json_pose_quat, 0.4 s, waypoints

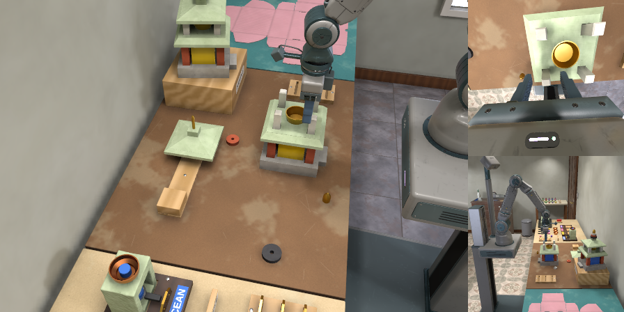R 420 36 200, 0 0 -100, 5 -100 0, 52. Base. Camera 383 860 873, 18 -67 -72, -96 -26 0
{"arm": {"position": [0.420, 0.036, 0.200], "rotation": [0.001, -1.000, -0.026, 0.000], "gripper": 0.052}, "base": [0.000, 0.000, 0.000]}

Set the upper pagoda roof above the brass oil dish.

{"arm": {"position": [0.581, 0.045, 0.202], "rotation": [0.001, -1.000, -0.026, 0.001]}}
